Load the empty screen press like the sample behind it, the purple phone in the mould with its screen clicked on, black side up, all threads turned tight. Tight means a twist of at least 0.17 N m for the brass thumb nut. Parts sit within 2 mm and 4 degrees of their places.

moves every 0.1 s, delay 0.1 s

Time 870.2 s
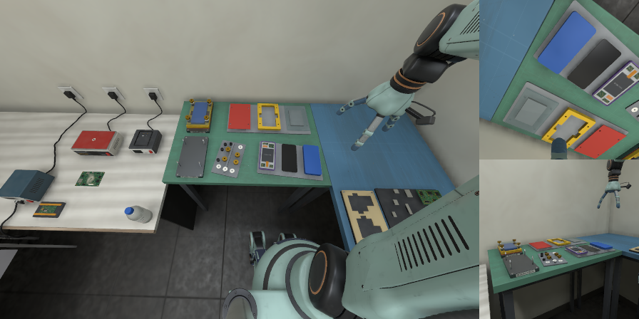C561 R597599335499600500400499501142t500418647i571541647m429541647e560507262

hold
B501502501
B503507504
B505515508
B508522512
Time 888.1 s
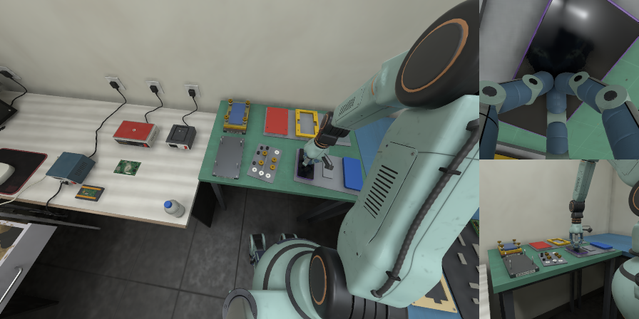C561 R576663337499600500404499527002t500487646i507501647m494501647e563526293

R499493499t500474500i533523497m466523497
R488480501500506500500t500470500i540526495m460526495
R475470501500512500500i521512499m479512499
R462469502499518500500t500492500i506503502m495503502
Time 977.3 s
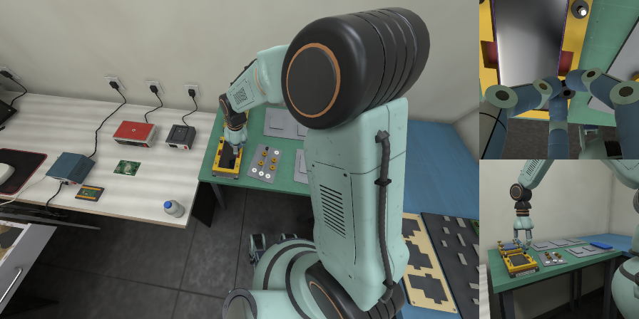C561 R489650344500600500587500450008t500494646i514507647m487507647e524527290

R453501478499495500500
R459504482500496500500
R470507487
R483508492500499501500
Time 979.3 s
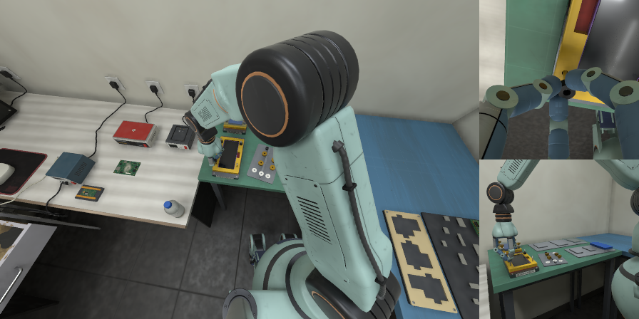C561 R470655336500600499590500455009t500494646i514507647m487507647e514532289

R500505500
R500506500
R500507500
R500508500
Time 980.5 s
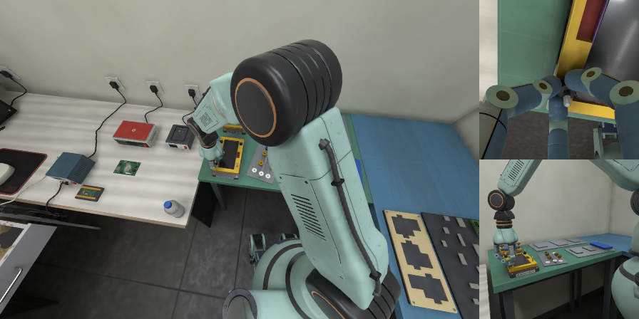C561 R470661335500600499590500455008t500493647i514507647m487506646e512535291

Rt500501500i499500500m500500501
Rt500498500i502501500m498501500
Rt500495500i504502500m496502500
Rt500486499i507505499m493505499
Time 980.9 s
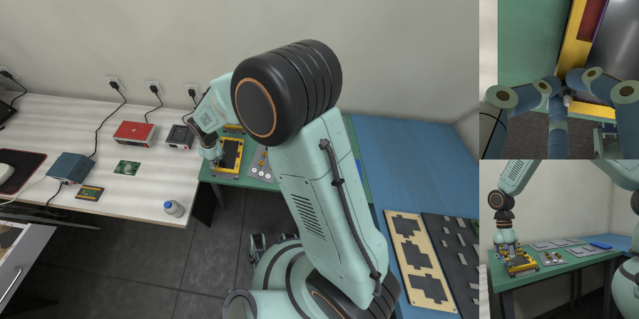C561 R470661335500600499590500455011t500493647i515507647m486507647e512535291

Rt500488500
Ri501502500m499502500
Ri498500500
Ri497499500
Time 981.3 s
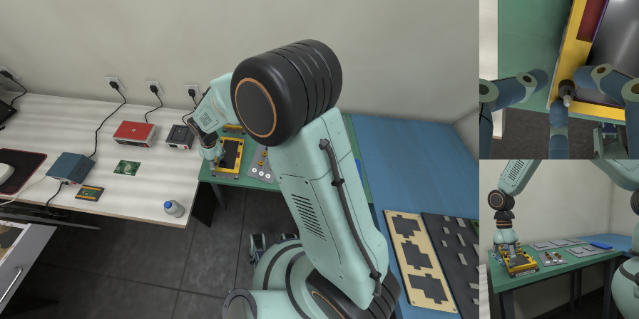C561 R470661335500600499590500455028t500480647i520511647m481511647e512535291

hold
hold
R500491500
R500482500t500498500i502501500m498501500
R503479501500496500500
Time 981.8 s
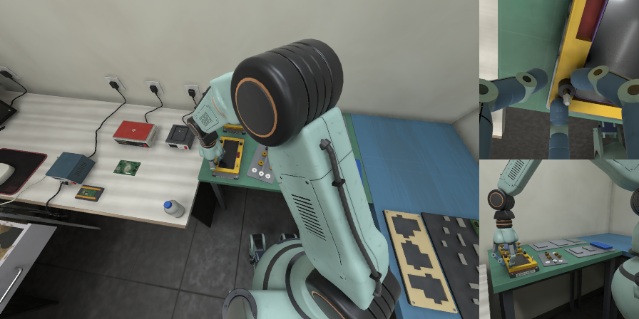C561 R470659335500600499590500455025t500480647i518510646m482510647e513534291

R506480502500490500500t500498500
R514485504500479500500
R521490507500467500500
R528495510499457500500
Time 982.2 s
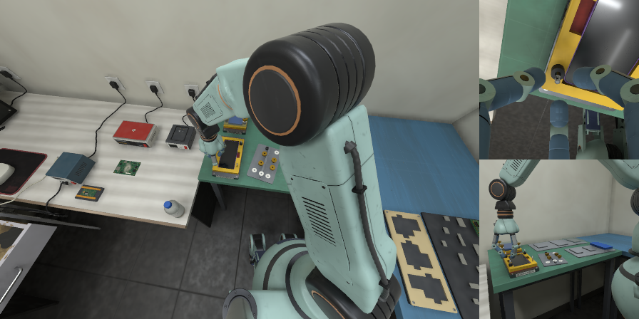C561 R473651337500600500596500471029t500478647i519511646m480511647e517529288

R532498512499451500500
R533500512500449500500
R534501511501449500500
R534502511500449499500
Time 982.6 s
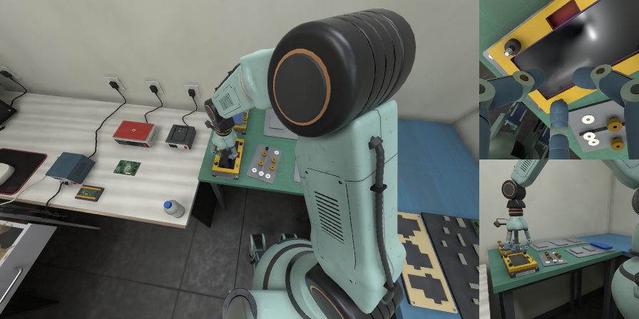C561 R486649341499600499592501540029t500478647i520511646m480511647e523527289

R534503512500449499500
R534504512500449500500
R535505512500449500500
R537506513500448500500
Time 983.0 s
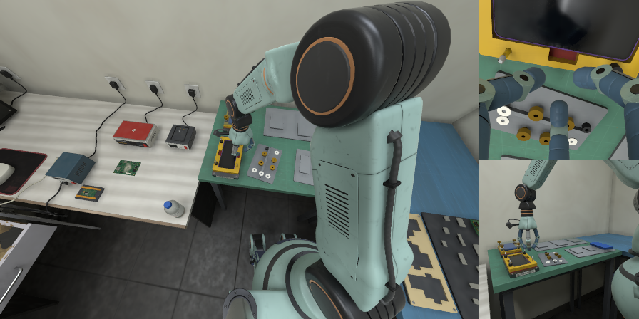C561 R502651346499600499539501592029t500478647i520511646m480511647e530526291

R538507513500448500500
R539508513500449499500
R541509514501449499500
R540511514501456500500
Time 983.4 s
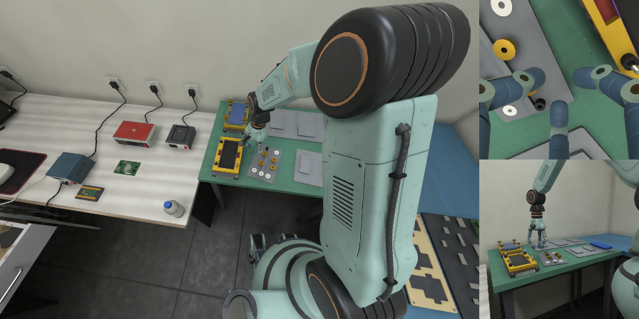C561 R518654352499600499463501593029t500478647i520511646m480511647e537527295

R538512513500466500500
R527512510500480499500
R516511506
R506506502
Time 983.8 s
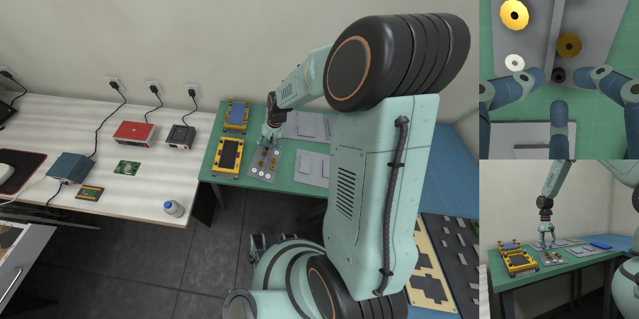C561 R534659358499600499422500562029t500478647i520511646m480511647e543532300

R502502500500500500500
hold
hold
R499506500
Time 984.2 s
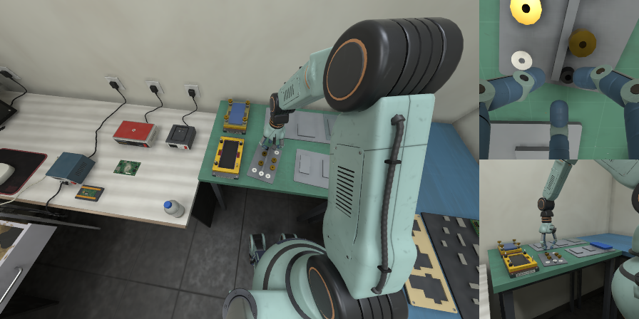C561 R536660358499600499422500562029t500478647i520511646m480511647e544532300

R498512500
R499514500
R500512500
R500509500
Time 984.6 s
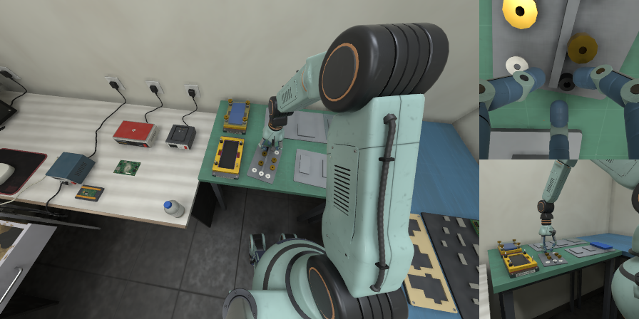C561 R535665358500600499422500562029t500478647i520511646m480511647e543535303

R500506500
hold
R500501500
Rt500505500i496498500m504497500
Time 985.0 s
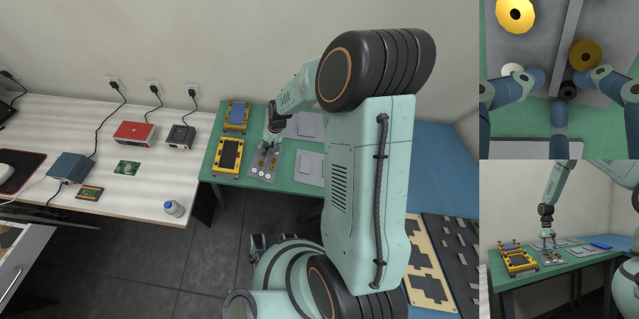C561 R535667358500600499422500562029t500478647i520511646m480511647e543536304

hold
Rt500505500
Rt500505500i496498500m505497500
Rt500505500i496498500m505497500
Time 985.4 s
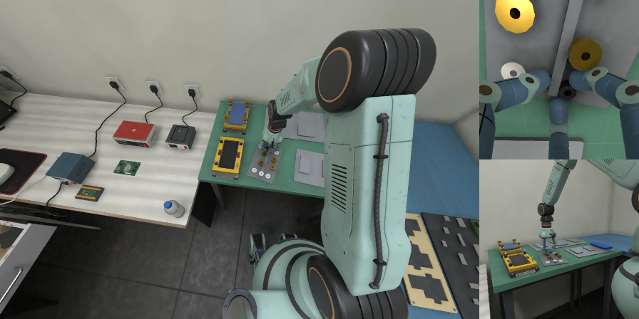C561 R535667358500600499422500562021t500483647i516509646m483509647e543536304

Rt500503500i496498500m505497500
Ri499499500m502499499
Rt500504498i496497498m505497497
hold
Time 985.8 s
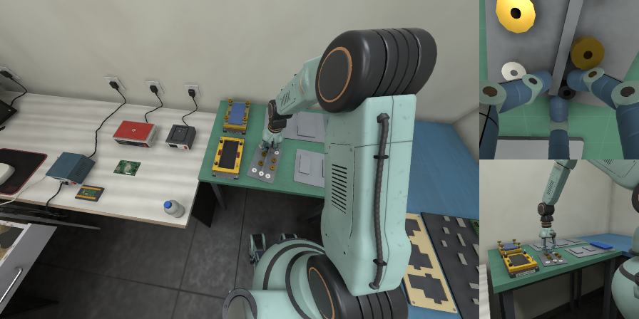C561 R535667358500600500422500562017t500484647i515508647m485508648e543536304

Rt500505498i494497498m506497498
Ri495499498
hold
hold
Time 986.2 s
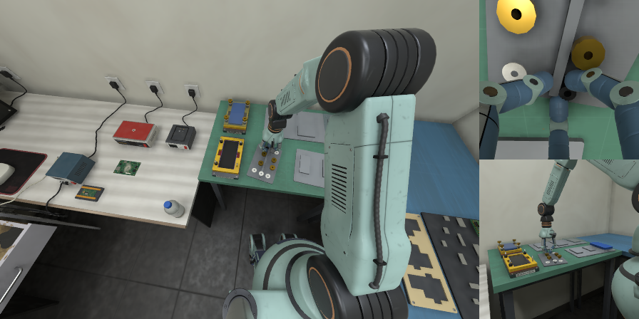C561 R535667358500600499422500562015t500485647i513507646m486508647e543536304

R499494500
R499487500
R498481499m506497497
R496478497i496499498
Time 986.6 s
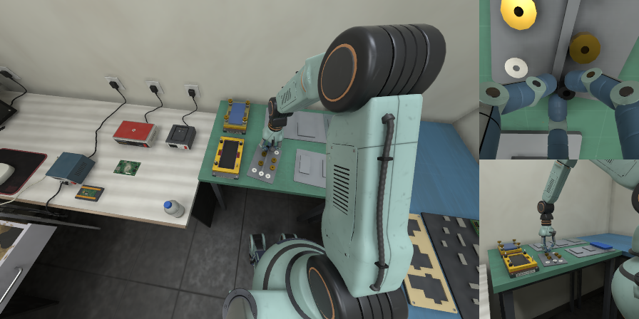C561 R535663358500600499422500562012t500489646i513507646m486506647e543534302

R485478490
R474482481
R463485474m505500498
R457488470
